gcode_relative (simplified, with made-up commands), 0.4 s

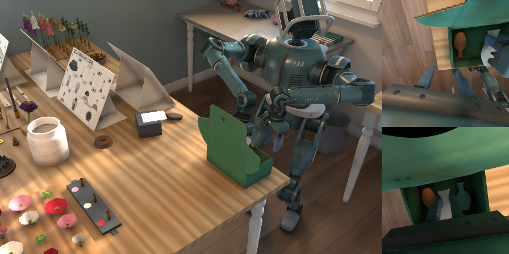R 519 -7 123, 24 -6 -97, -25 -97 0, 21. L 506 151 197, 0 -1 -100, -57 -82 0, 50. Base. Camera 1647 609 1109, -66 -49 -57, -60 80 0

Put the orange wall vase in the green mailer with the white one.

T1 G91 G1 X7.1 Y6.4 Z-77.4 A0.1 B-0.1 C-0.8 S11.7
T2 G91 G1 X73.6 Y44.7 Z9.1 A0.3 B-0.2 C-13.9 S49.8
